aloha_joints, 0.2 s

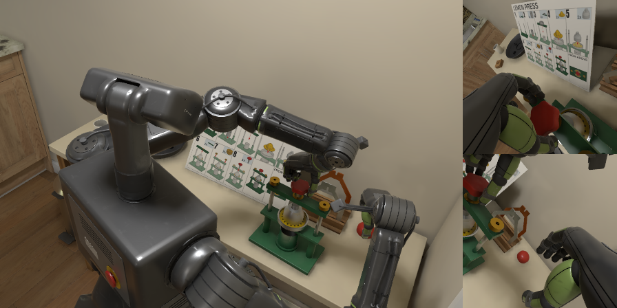R joints 39 35 -3 116 57 -96 -6, 498 -249 275, 21 5 -98, 80 56 20, 62, tips 15 8 124, 21 85 125, 4 85 125, -13 86 122, -28 88 109. L joints 106 -16 -103 55 93 -116 146, 486 -56 262, -1 0 -100, -16 -99 0, 61, tips 15 -9 125, 24 -85 126, 7 -85 125, -10 -40 66, -22 -39 59. Torso joints 466. Base. Camera -222 -473 977, 56 55 -62, 73 -68 7
[1.845, -0.284, -1.805, 0.967, 1.626, -2.023, 2.551, 0.63, 0.015, -0.009, 0.125, 0.024, -0.085, 0.126, 0.007, -0.085, 0.125, -0.010, -0.040, 0.066, -0.022, -0.039, 0.059, 0.673, 0.617, -0.044, 2.022, 1.000, -1.681, -0.110, 0.64, 0.015, 0.008, 0.124, 0.021, 0.085, 0.125, 0.004, 0.085, 0.125, -0.013, 0.086, 0.122, -0.028, 0.088, 0.109, 0.466, 0.000, 0.000, 0.000]

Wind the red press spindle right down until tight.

[1.844, -0.286, -1.804, 0.966, 1.625, -2.023, 2.549, 0.51, 0.015, -0.018, 0.125, 0.024, -0.076, 0.126, 0.007, -0.075, 0.125, -0.010, -0.040, 0.065, -0.021, -0.039, 0.059, 0.672, 0.618, -0.041, 2.021, 1.002, -1.680, -0.111, 0.65, 0.015, 0.008, 0.124, 0.021, 0.085, 0.125, 0.004, 0.085, 0.125, -0.013, 0.085, 0.122, -0.028, 0.088, 0.109, 0.466, 0.000, 0.000, 0.000]
